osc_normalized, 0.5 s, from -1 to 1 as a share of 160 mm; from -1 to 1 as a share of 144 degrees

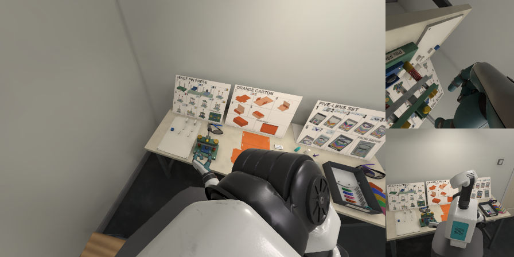R 264 -323 137, 54 -84 0, 81 52 -26, 32, tips 15 14 124, 15 79 125, 7 43 74, -10 40 66, -21 40 59. Base. Head -41 51. Camera 45 -54 763, 47 -42 -78, -66 -75 0

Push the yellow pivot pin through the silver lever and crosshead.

done
